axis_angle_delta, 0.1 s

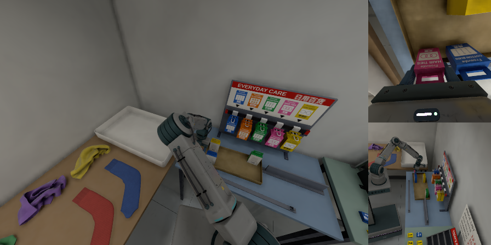R 524 173 82, -23 5 -97, -24 -97 0, 65. Base. Camera 5 167 817, 72 14 -68, 20 -98 0

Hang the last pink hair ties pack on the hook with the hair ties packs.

position: 0.0 0.0 1.1; rotation: 0.07 0.75 0.66 0.1; gripper: 6.1
